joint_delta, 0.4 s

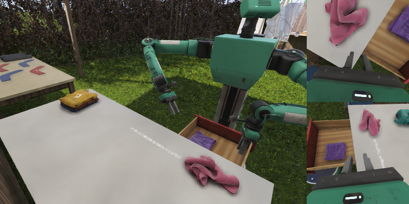R joints 91 61 -115 116 110 -29 -58, 519 -174 947, 15 69 -71, 98 -3 18, 34. L joints 62 50 -76 116 61 -82 -7, 537 205 909, 20 -6 -98, -93 -32 -17, 27. Torso joints 681. Base. Camera 1222 220 1461, -68 -54 -49, -64 77 3

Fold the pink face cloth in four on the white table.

R394478657337765375264500 L527473526338574487426500 T501 B500500500
